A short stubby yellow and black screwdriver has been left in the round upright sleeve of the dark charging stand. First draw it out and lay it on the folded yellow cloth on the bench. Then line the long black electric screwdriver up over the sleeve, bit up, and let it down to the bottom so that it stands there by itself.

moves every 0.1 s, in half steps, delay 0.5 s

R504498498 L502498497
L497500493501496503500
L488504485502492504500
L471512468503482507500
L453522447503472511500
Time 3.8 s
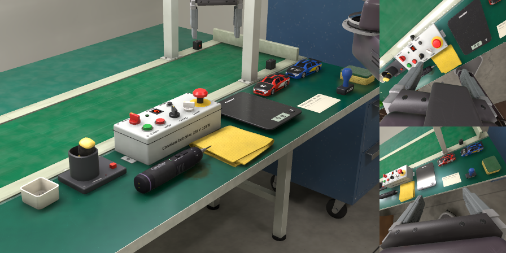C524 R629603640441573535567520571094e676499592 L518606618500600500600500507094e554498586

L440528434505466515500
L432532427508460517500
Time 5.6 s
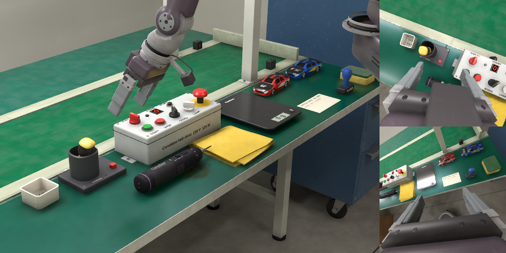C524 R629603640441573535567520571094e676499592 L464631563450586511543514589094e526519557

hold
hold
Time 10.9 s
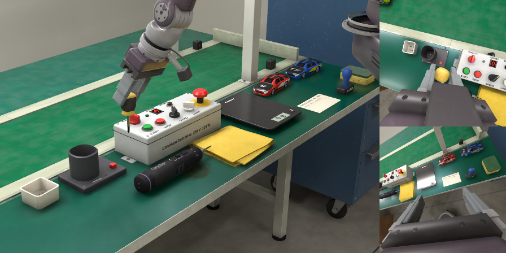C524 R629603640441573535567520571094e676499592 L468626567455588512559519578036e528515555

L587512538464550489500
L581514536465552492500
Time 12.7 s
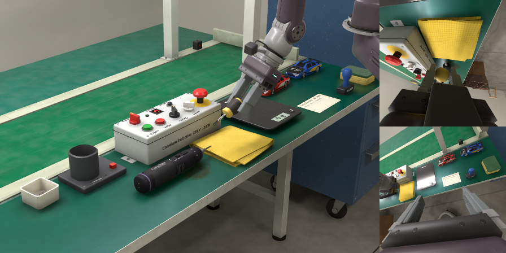C524 R629603640441573535567520571094e676499592 L531646599447581477552510415036e569532599

L501516498
L501510498
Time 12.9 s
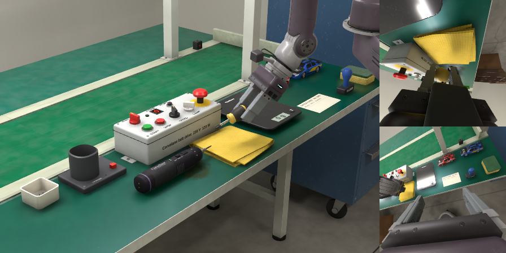C524 R629603640441573535567520571094e676499592 L535654602438576483529502404036e574539603

L500504500
L501504498500500500520
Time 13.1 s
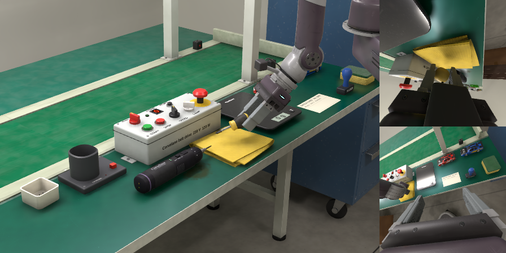C524 R629603640441573535567520571094e676499592 L536660603434574487519500402036e578547603

hold
L501500498
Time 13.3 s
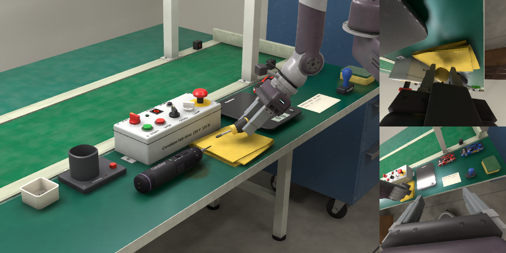C524 R629603640441573535567520571094e676499592 L536662603434574487519500402036e578550602

hold
hold
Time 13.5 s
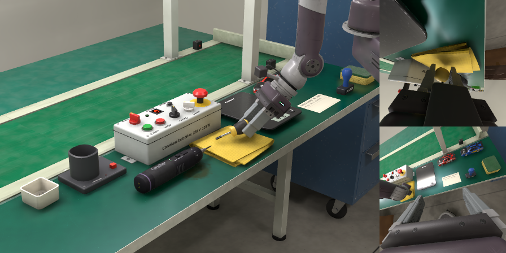C524 R629603640441573535567520571094e676499592 L536663603434574487519500402036e578552602

hold
hold
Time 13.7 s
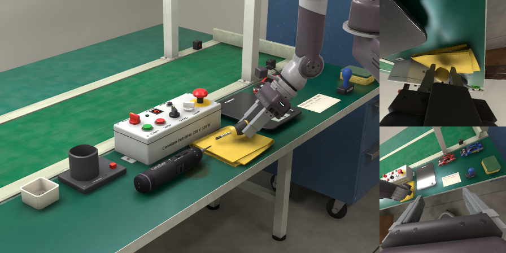C524 R629603640441573535567520571094e676499592 L536663603434574487519500402051e578552602

hold
hold
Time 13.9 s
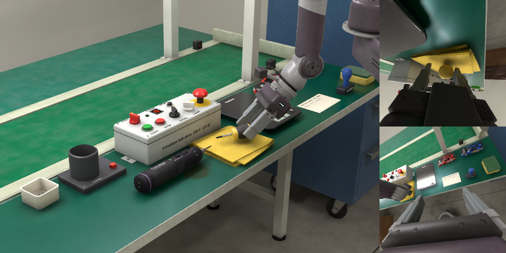C524 R629603640441573535567520571094e676499592 L536664603434574487519500402056e578552602

L500498496
hold
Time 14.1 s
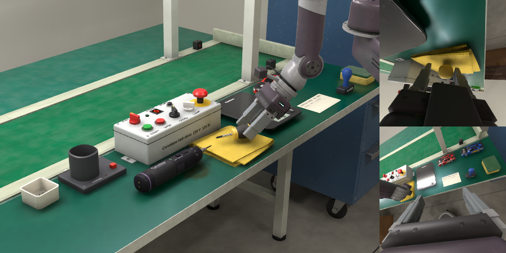C524 R629603640441573535567520571094e676499592 L536664603434574487519500402056e578552602

hold
L504488500
L509476501500500500504
R501498498 L512458496500496500500
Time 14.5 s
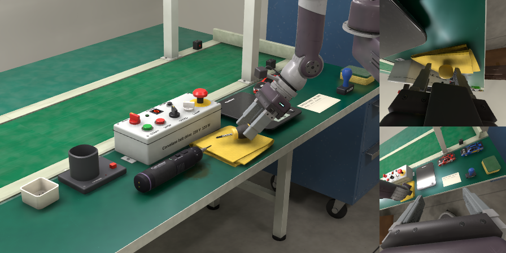C524 R629603640441573535567520571094e676499592 L536664603434574487519500402056e578552602

L507442488501490498516
L481444469502478497500
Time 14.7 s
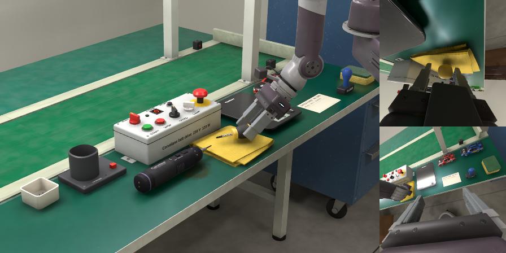C524 R629603640441573535567520571094e676499592 L536664603434574487519500402056e578552602

L449452449502468497513
L428464438501466498500
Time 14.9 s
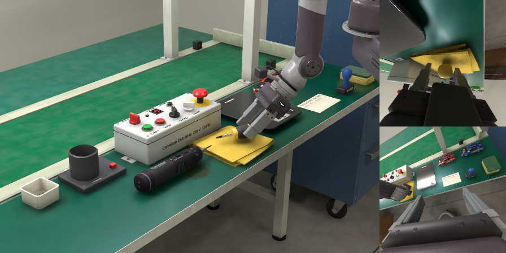C524 R629603640441573535567520571094e676499592 L536663603434574487519500402056e578551602

L419474430501466498505
L416482431501470498500
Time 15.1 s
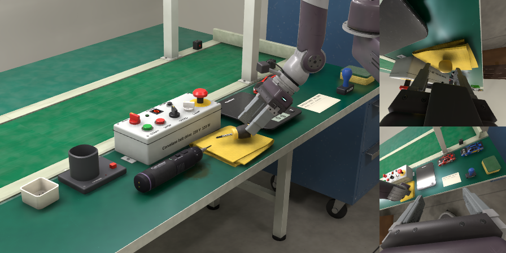C524 R629603640441573535567520571094e676499592 L538658603434574487520500402060e579547602

L416488431501472498500
L416494431501470498500
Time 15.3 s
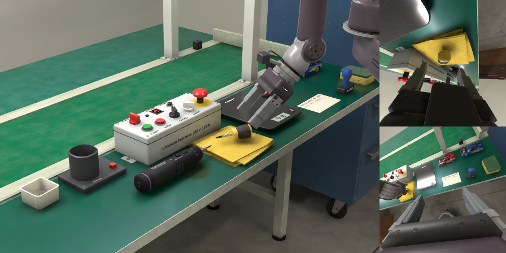C524 R629603640441573535567520571094e676499592 L536652600437575483527501404076e577540600

L417502429501470498500
L422512432501470498500
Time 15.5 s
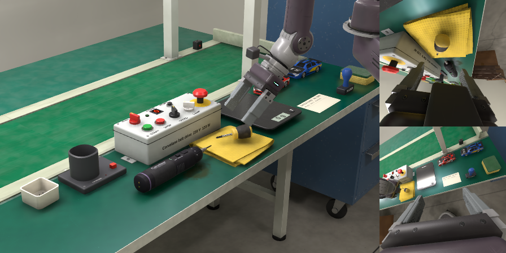C524 R629603640441573535567520571094e676499592 L531649595439576477536501407089e570536596

L431520440501470498500
L452518456501478498500
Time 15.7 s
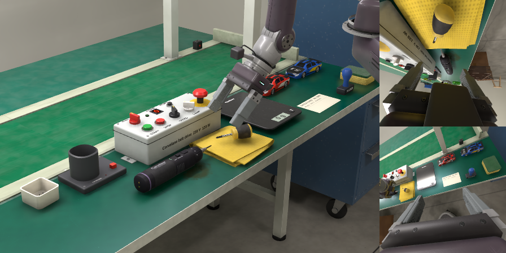C524 R629603640441573535567520571094e676499592 L519646586444577469549501413094e562535592

L474514474500486500500
L491506487
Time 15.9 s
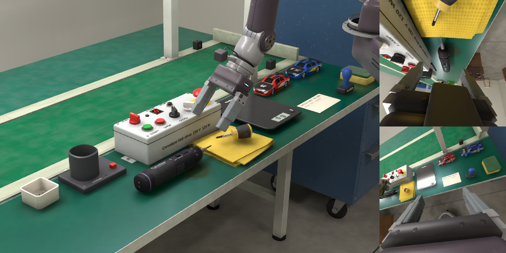C524 R629603640441573535567520571094e676499592 L510646578449578464558501419094e554534587

L500500496502498501500
hold
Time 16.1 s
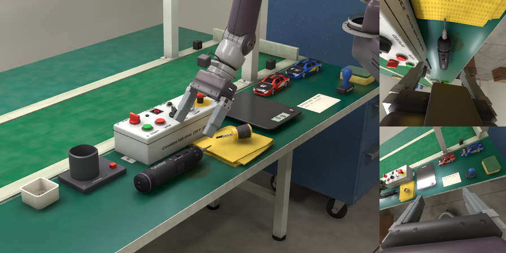C524 R629603640441573535567520571094e676499592 L501648571455579459567500426094e547536583

hold
L499506497500500500496
